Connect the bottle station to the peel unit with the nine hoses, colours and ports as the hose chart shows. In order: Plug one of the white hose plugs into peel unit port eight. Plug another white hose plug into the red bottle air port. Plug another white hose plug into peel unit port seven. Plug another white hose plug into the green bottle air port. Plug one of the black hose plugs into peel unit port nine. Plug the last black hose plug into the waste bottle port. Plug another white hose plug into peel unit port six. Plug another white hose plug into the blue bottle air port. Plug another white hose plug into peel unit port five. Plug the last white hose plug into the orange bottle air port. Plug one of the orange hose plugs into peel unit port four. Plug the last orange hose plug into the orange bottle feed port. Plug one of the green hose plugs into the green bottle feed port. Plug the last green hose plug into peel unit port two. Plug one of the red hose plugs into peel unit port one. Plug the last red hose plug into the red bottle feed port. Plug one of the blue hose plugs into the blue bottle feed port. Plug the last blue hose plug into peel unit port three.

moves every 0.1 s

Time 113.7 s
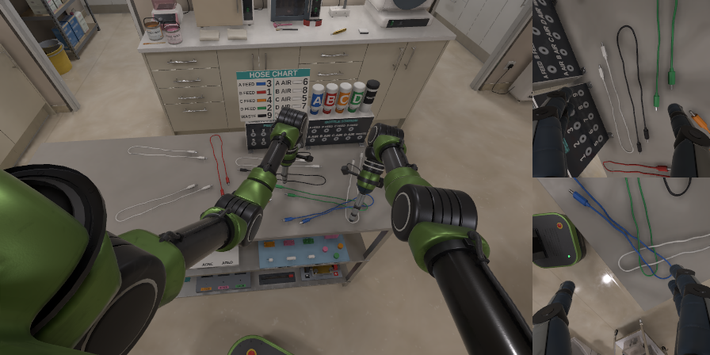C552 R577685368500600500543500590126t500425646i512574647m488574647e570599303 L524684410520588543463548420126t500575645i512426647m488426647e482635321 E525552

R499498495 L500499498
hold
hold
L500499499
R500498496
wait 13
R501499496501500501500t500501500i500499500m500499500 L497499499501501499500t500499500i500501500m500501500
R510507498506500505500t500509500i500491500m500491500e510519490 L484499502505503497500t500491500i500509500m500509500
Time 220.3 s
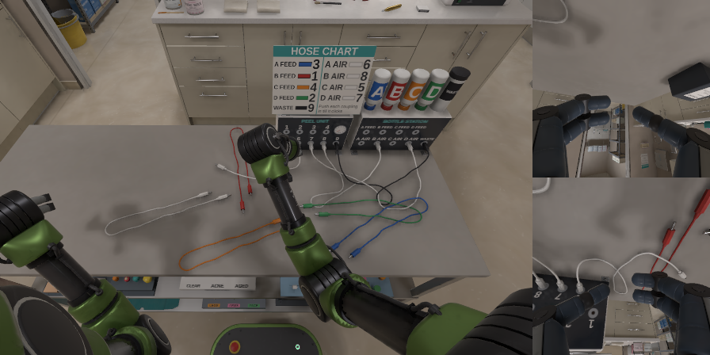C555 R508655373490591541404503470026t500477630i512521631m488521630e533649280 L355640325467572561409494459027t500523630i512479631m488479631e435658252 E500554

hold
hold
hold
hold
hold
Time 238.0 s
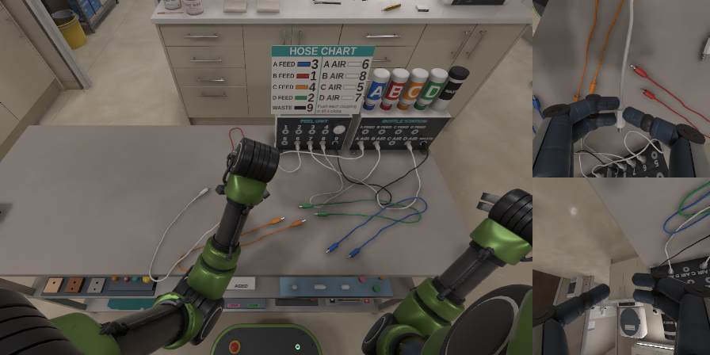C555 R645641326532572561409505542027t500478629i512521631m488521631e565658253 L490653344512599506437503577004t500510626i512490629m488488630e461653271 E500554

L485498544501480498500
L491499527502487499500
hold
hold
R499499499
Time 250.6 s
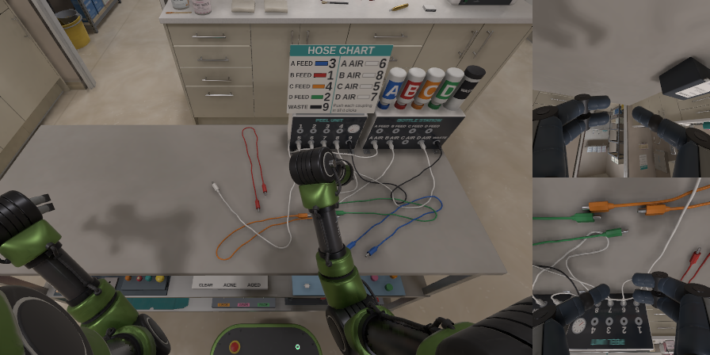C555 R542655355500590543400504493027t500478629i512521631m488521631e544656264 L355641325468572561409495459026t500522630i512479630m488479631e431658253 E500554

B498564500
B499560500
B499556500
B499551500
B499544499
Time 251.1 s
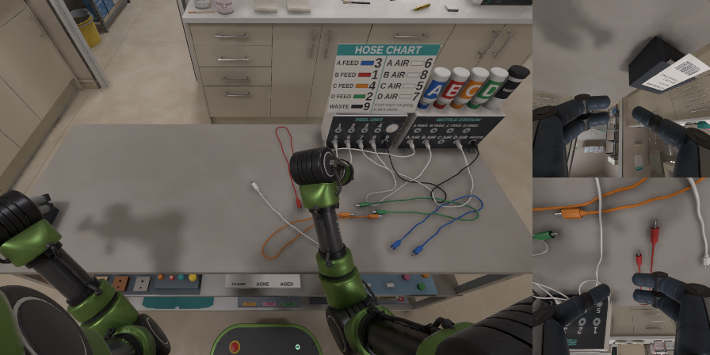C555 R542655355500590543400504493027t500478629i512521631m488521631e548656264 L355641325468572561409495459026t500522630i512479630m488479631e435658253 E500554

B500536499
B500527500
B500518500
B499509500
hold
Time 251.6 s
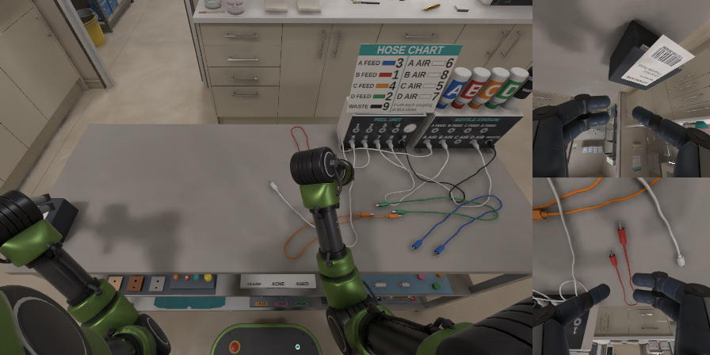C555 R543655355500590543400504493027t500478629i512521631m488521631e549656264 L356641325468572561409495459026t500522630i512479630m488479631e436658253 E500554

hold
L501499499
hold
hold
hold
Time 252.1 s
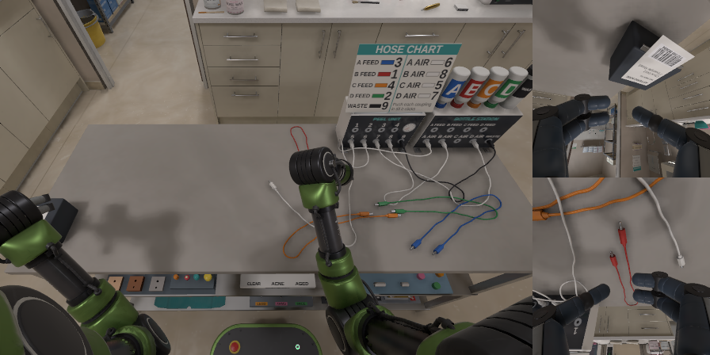C555 R542655355500590543400504493027t500478629i512521631m488521631e548656264 L355641325468572561409495459026t500522630i512479630m488479631e435658253 E500554

hold
hold
R488501503496495500500
R474503507492489500500
R459504512488483499500
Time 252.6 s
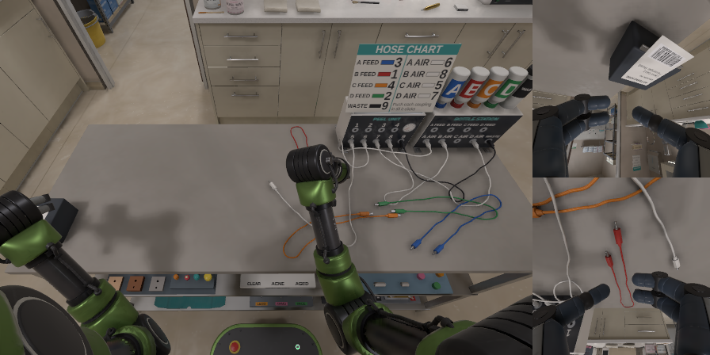C555 R539655356499591541401503490027t500478629i512521631m488521631e546656267 L355641325468572561409495459026t500522630i512479630m488479631e435658253 E500554

R451504514486480499500
R447504516485478498500
R446506516485477497500
R451511514486479496500
R459517511489482496500
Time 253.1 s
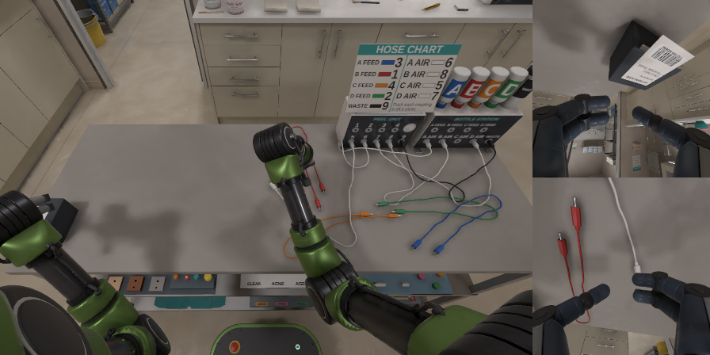C555 R517658362493598519409501460027t500478629i512521631m488521631e537649280 L355641325468572561409495459026t500522630i512479630m488479631e435658253 E500554

R472525507493488498500
R485531503496493499500
R494530501
R499526499
R501515499
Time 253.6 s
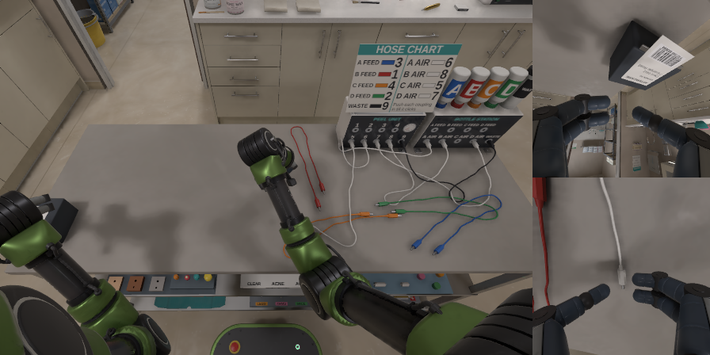C555 R507671364495600508415500447027t500478629i512521631m488521631e534648281 L355641325468572561409495459026t500522630i512479630m488479631e435658253 E500554

R501507499
hold
hold
hold
R500505500t500502499i500499499m500499499
R500510500t500507497i500494498m500494498
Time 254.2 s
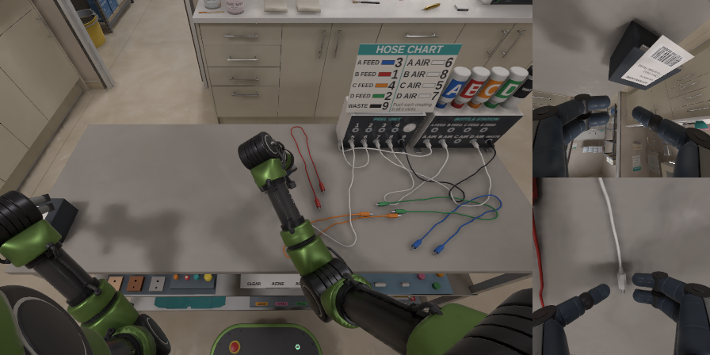C555 R508673364495599509415500447027t500478629i512521631m488521631e535649280 L355641325468572561409495459026t500522630i512479630m488479631e435658253 E500554

R499515500t500503499i500498499m500498499
R500516500t500508496i500494498m500494498
R500515500t500501500i500499500m500499500
R501512499t500498502i500501501m500501501
Ri500502502m500502502
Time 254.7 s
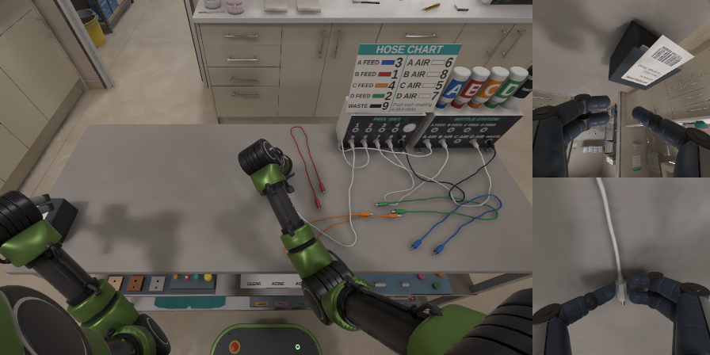C555 R507680365495599508415500447016t500484627i512517629m488517629e536650279 L355641325468572561409495459026t500522630i512479630m488479631e435658253 E500554

R501502499
hold
hold
R501501499t500504501i500495500m500495500
hold
R501502499t500504500i500495500m500495500
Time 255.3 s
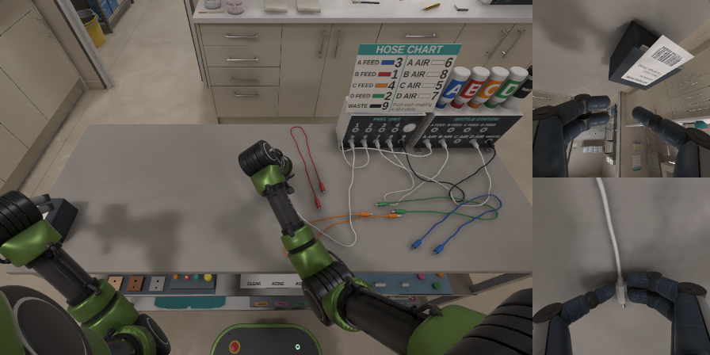C555 R507680365495599509415500447013t500485629i512515631m488515631e536650278 L355641325468572561409495459026t500522630i512479630m488479631e435658253 E500554

R501503499t500505500i500495500m500495500
R501504499t500505500i500495500m500495500
R501505499t500499501i500495500m500500499
Rt500502499i500498499m500497498
Rt500510493i500493495m500491494
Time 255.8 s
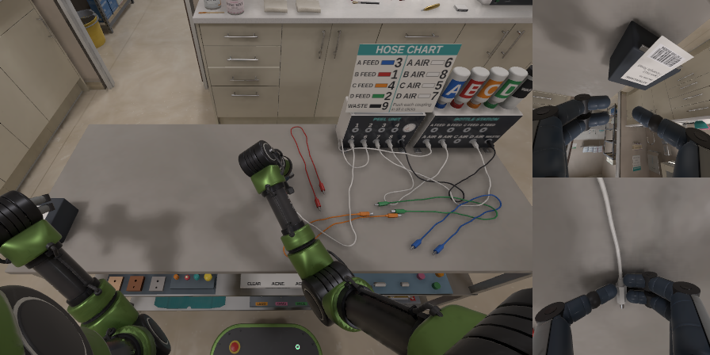C555 R507681365495599509415500447008t500487628i512511630m488513630e536650279 L355641326468572561409495459026t500522630i512479630m488479631e435658253 E500554

Rt500517488i500488493m500485492
Rt500518487i500486492m500485491
Ri500487493
R501500499t500516489
R501488499
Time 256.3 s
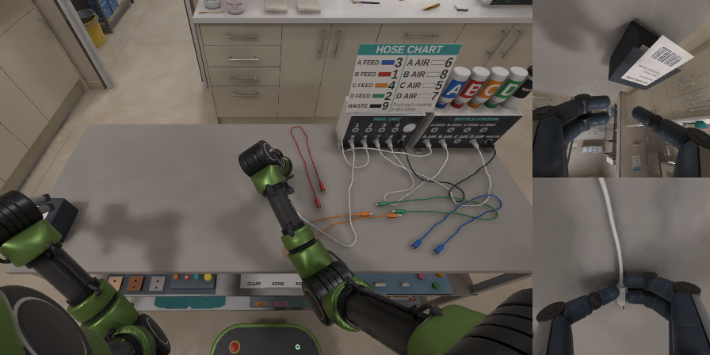C555 R507681365494600508415500447005t500489626i512511629m488512630e536650279 L355641325468572561409495459026t500522630i512479630m488479631e435658253 E500554

R501471499
R503452500
R506440500
R511434502
R515432504501499500500
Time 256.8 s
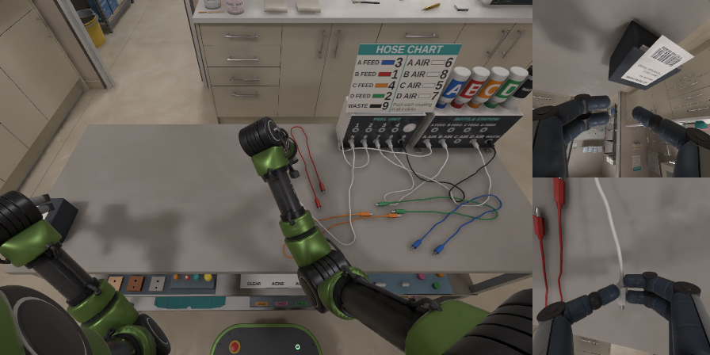C555 R509659366494599509415500447005t500489626i512511629m488512630e533647284 L355641325468572561409495459026t500522630i512479630m488479631e435658253 E500554

R522433506504498499500
R528437508507497498500
R540450512
R551465516501499499500
R558481519497501500500
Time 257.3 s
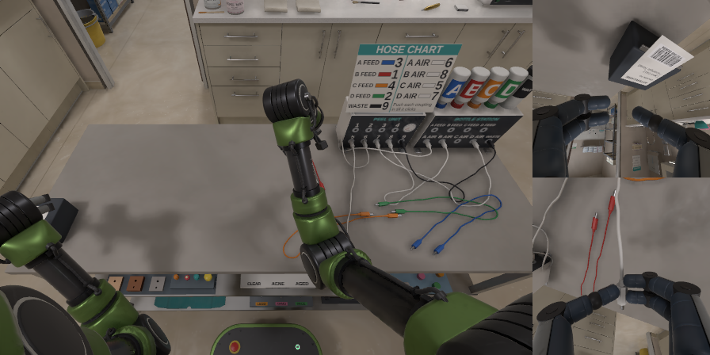C555 R525636371495599514417504444005t500490626i512511629m488512630e535641294 L355641325468572561409495459026t500522630i512479630m488479631e435658253 E500554

R558492520495503501500
R552498518
R543499514
R528499508
hold
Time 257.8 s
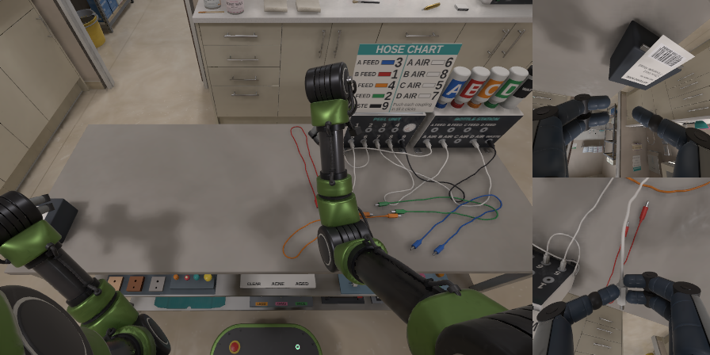C555 R543635377495599510416501446005t500490626i512511629m488512630e544638300 L355641325468572561409495459026t500522630i512479630m488479631e435658252 E500554

hold
hold
hold
hold
B500498500
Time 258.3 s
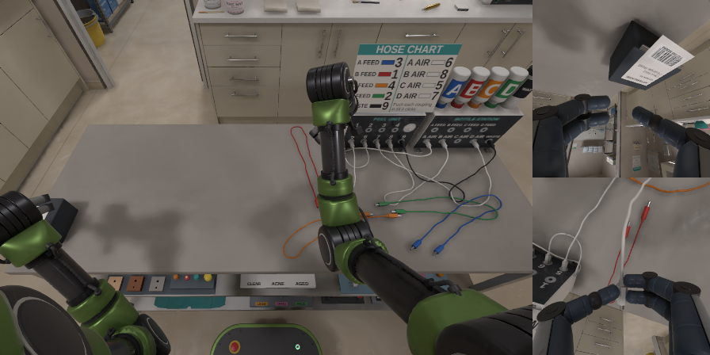C555 R544635378495599510416501446005t500490626i512511629m488512630e544638300 L355641325468572561409495459026t500522630i512479630m488479631e435658252 E500554

B500490500
B500480500
B500469501
B500459501
B500450501
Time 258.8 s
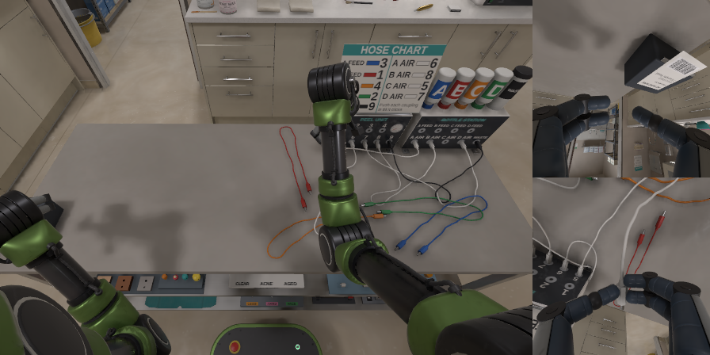C555 R545635378495599511415502447005t500490626i512511629m488512630e543639300 L356641325468572561409495459026t500522630i512479630m488479631e433658252 E500554

B500443500
B500437501
B500433501
B500431501
B500431501
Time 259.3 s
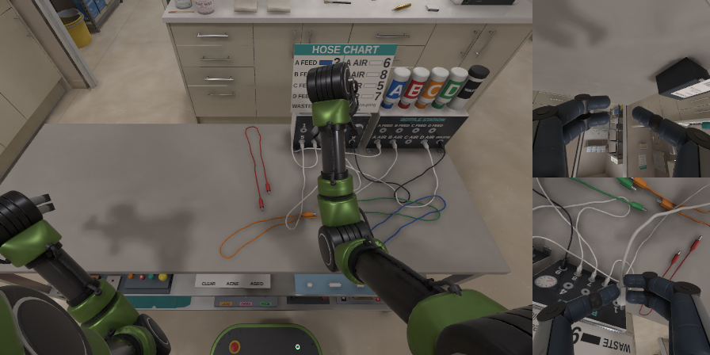C555 R544635378495599510416501447005t500490626i512511629m488512630e544639300 L355641325468572561409495459026t500522630i512479630m488479631e435658253 E500554

B500432501
B500435501
B500439501
B500446501
B500453500
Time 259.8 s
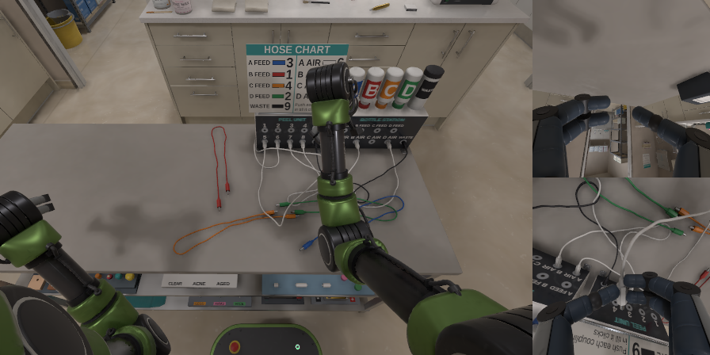C555 R543635378495599510416501446005t500490626i512511629m488512630e540639300 L354640325468572561409494459026t500522630i512479630m488479631e431658252 E500554

B500462500
B500472500
B500483500
hold
hold
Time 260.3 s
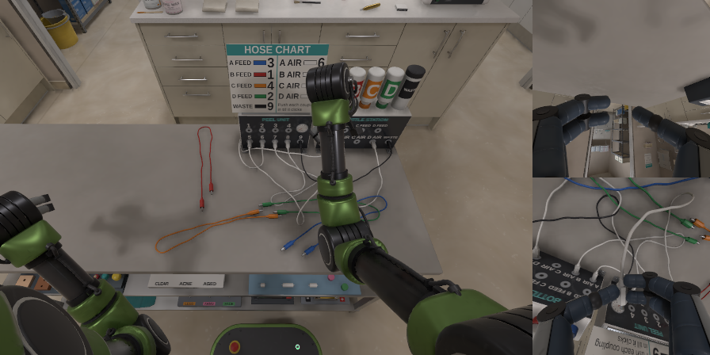C555 R543635378495599510416501446005t500490626i512511629m488512630e543639300 L354640325468572561409494459026t500522630i512479630m488479631e434658252 E500554

B500500500
R503499500500501500500
R518499504500506500500
R535499510499511500500
R548499516499517500500
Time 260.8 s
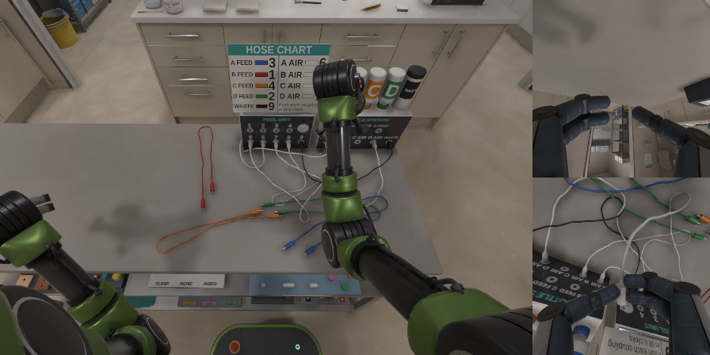C555 R550635380496599510411501454005t500490626i512511629m488512630e546638302 L355641325468572561409495459026t500522630i512479630m488479631e435658253 E500554

R557502519498521500500
R560511520498522500500
R559522519498521500500
R549539515499517499500
R538552512499514499500
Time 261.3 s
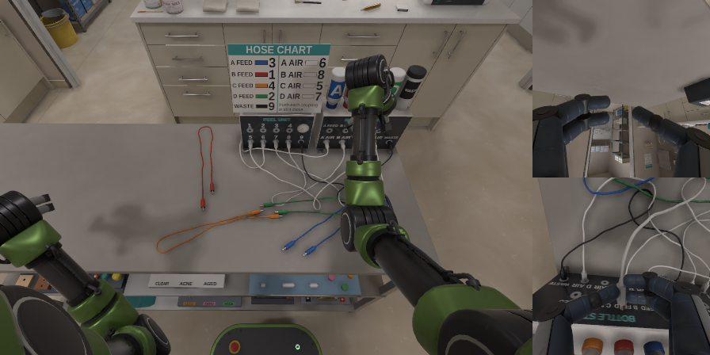C555 R574644388499600508402500482005t500490626i512511629m488512630e556633307 L355641325468572561409495459026t500522630i512479630m488479631e435658252 E500554

R526559510500510499500
R519558511500507500500
R512551513501504500500
R508543514500503500500
R503533514
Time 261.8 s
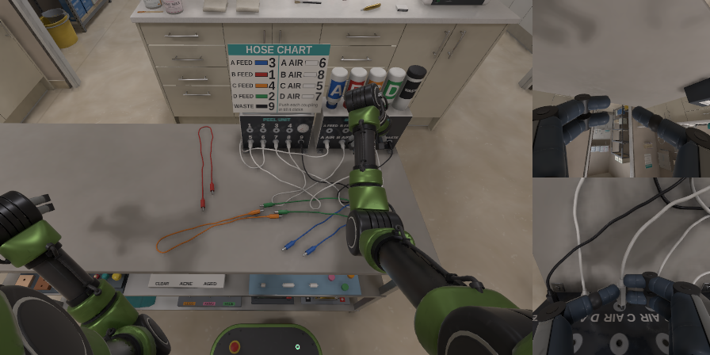C555 R581666394499600507400500491005t500490626i512511629m488512630e559635305 L355641325468572561409495459026t500522630i512479630m488479631e435658252 E500554

R501524512
R500514507
hold
hold
hold
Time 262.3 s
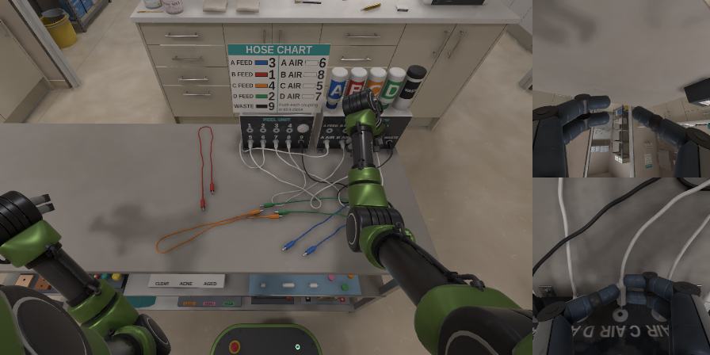C555 R582672397499600507400500492005t500490626i512511629m488512630e559634307 L355641325468572561409495459026t500522630i512479630m488479631e435658252 E500554

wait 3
R500499500
hold
hold
R500499499
hold
hold
R502499500
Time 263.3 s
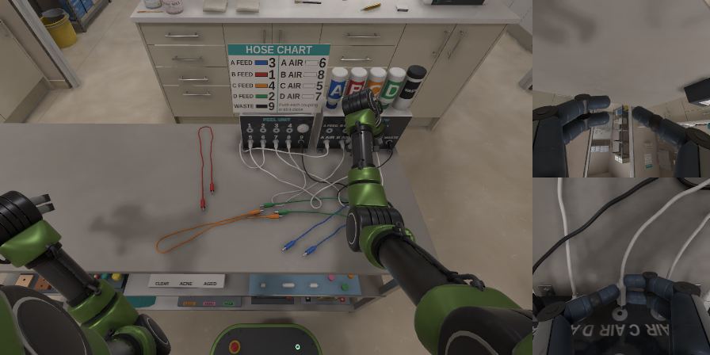C555 R581672397500600507400500492005t500490626i512511629m488512630e559633307 L355641325468572561409495459026t500522630i512479630m488479631e435658252 E500554

R503499501
R503499503
R502500504
R501500506
R500499507501500500500
